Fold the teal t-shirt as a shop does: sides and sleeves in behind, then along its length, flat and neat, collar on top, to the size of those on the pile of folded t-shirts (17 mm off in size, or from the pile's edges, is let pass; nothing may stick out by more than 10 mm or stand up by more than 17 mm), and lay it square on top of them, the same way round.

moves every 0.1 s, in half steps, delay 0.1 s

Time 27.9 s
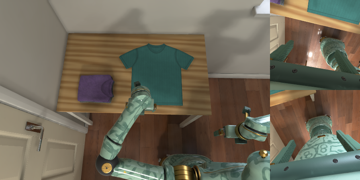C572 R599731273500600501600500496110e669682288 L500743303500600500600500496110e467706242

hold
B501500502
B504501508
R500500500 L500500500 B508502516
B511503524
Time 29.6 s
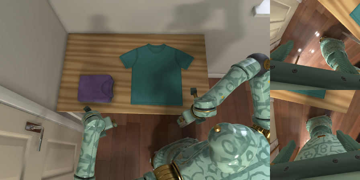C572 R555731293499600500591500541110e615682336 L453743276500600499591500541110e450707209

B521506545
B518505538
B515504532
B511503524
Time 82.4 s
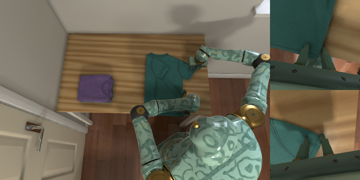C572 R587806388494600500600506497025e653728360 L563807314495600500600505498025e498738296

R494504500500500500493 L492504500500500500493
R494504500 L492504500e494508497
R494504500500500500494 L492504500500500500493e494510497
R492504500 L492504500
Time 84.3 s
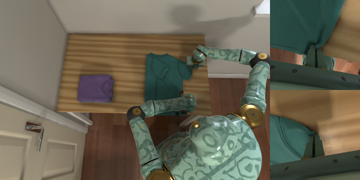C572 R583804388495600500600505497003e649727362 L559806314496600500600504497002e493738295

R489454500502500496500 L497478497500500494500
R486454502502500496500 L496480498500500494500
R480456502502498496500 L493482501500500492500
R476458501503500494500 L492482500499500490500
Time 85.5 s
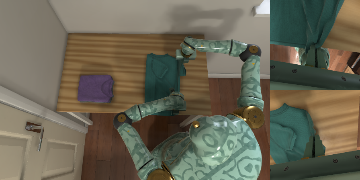C572 R564781389505600506600495497003e631716367 L552797314516599500599484497002e477738287

R450492500504500496500 L482498501499500487500
R449494501503498494500 L480498499499500487500
R446500501503498494500 L480500499499500487500
R445506500504500496500 L480502499500498486500
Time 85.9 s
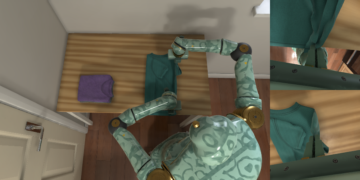C572 R554779389509599508600491498003e618715368 L548797314525597499597475497002e471742281

R445514500504500496500 L480506499499498484500
R446520501504500496500 L482508498499500484500
R450524500504500496500 L483508499500500486500
R456524500503498497500 L484508501502500487500
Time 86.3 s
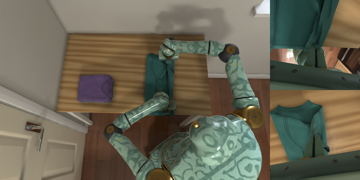C572 R542782389512599511599488497003e604716367 L544798314535594499593465498002e465747274

R463526499503498497500 L486510500500500489500
R467528500 L489510500499500490500
R470532500501500499500 L492510500499500490500
R473536501501500499500 L490512498500500492500e495524474
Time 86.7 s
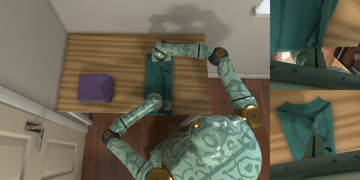C572 R533787390515598512599485498003e593720364 L541800314543590499590457498002e462751268

R475536499503500497500 L490514498500500492500
R477536499 L492512500500500492500
R482536498501500499500 L494512500500500492500
R486532500 L497510500500500492500
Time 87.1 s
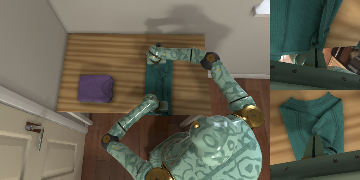C572 R528795390517598513599484498003e585725361 L539803314549587499587451498002e461755264

R489526500 L499508499
R492520500 L499506499500500497500
hold
R500502500
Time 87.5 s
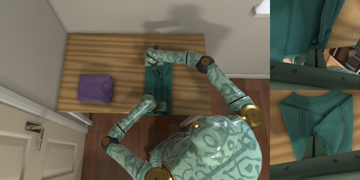C572 R525802390517598513599483497003e581729358 L538804314553585499585447498002e461757262

hold
hold
R501498499500500497500
hold
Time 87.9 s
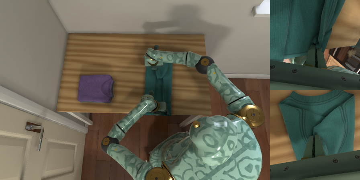C572 R525802390517598514599483497003e581730358 L538805314553585499585447498002e461757261

R500498500500500500500 L499500499
hold
R501500499
hold
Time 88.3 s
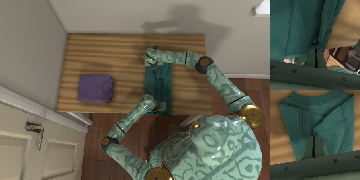C572 R525802390517598513598483498003e580729358 L538805314553585499585447498002e461757261

L500498500500500500510
L497496500499500501507
L493496498500500503506
L493496498500500503500
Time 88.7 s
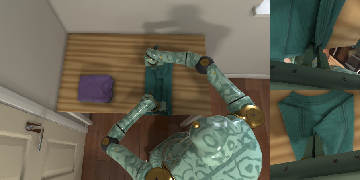C572 R525802390517598514598483498003e581730358 L538804314553585498585447498012e461757261

L494494500500500503514
L494494500500500503500
L494494500500500503522
L493494498
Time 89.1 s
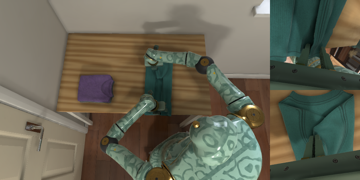C572 R525802390517598513598483498003e581730358 L536803314551586498586449498034e460756262

L494494500500500506508
L496490501501500513500
L496488501502500517507
L494488500501500518500
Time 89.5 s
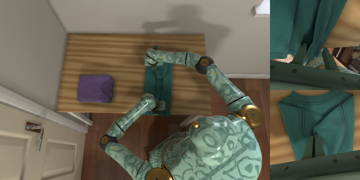C572 R525802390517598513598483498003e581730358 L535802315545589499589455498049e460753263

L494490500501500518507
L496488501501500518500
L496488501499500520507
L493488501499500520500
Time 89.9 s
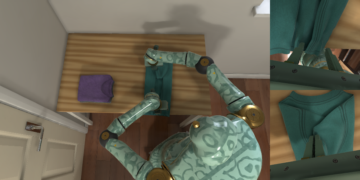C572 R525802390517598514598483498003e581730358 L533799315533594499594467498063e460747268

L494488500501500518507
L494488500501500518500
L496490501500500514500
L499494501500500508500
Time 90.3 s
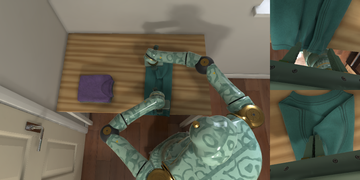C572 R525802390517598514598483498003e581730358 L532797315519598500598481498070e462741273

hold
hold
hold
R497498500496500501510
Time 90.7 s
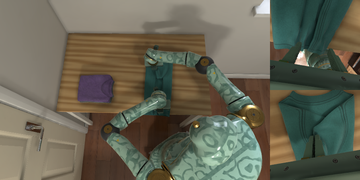C572 R525802390517598513598483498003e581730358 L532797315517599500599483498070e463739275

R494498500493500504517
R492498500490502507500
R489496500488502508512
R484496498488500508500
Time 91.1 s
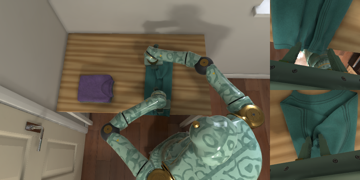C572 R523802390514599507599486498031e580730357 L532797315517599500598483498070e463739275

R484496498490500510508
R483494499493502510500
R484494501494502511505
R480494499498500513500
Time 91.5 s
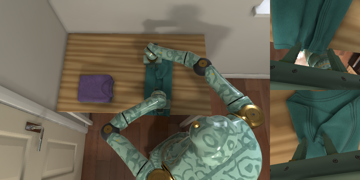C572 R520801390507600500600493498045e578731356 L532797315517599500598483498070e463739275

R477494499500500514504
R476494498501500516500
R476494498501500516500
R479492498501500516500
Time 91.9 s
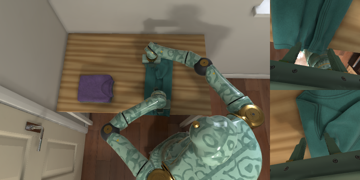C572 R515800390497600500600503498049e580732357 L532797315517599500598483498070e463739275

R484490498501500513500
R493486496500500508500
R499482496500500506500
R503476494500500506500
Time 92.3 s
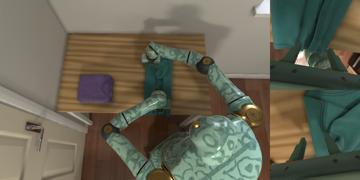C572 R512798389489599500599511498049e583732359 L532797315517599500598483498070e463739275

R504470493 L499500499500500500503
R506468492 L493504501501502504500
R507468490 L486508502501502510504
R515472489 L483510505500502511500
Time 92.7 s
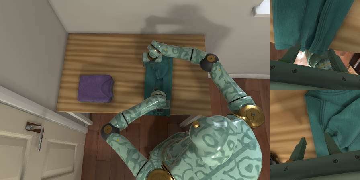C572 R513792388487599500599513498049e587729361 L531798315515599500599485497077e463739275

R523472489 L483510505500502511503
R533472486 L483510505501502513500
R542472483 L483510505501502513504
R552472482500500497500 L483510505501504513500
